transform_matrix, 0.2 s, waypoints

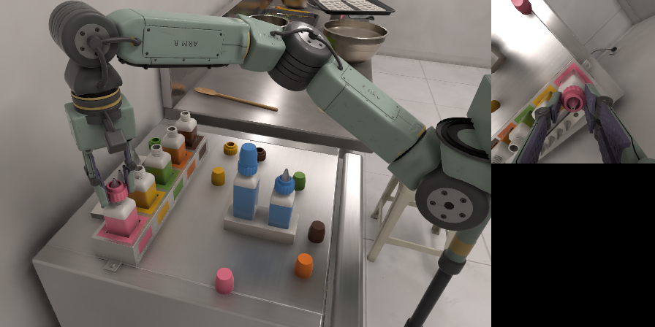R 780 178 144, 0 0 -100, 68 73 0, 34. Base. Camera 466 581 538, 19 -79 -58, -96 -26 5
matrix: -0.733 0.680 0.001 0.780 0.680 0.733 0.003 0.178 0.001 0.002 -1.000 0.144; gripper: 0.034
base: 0.000 0.000 0.000

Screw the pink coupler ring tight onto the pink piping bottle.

matrix: -0.344 0.939 0.002 0.780 0.939 0.344 0.002 0.178 0.001 0.002 -1.000 0.142; gripper: 0.028
